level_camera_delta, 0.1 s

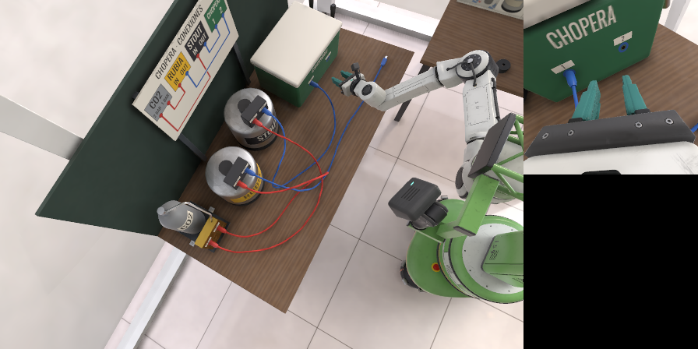R 125 1302 779, -48 53 70, 82 0 57, 38. Base. Camera 1436, -16 95 26, 99 16 0

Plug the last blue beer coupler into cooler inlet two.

R530510514500520500500 B500500500
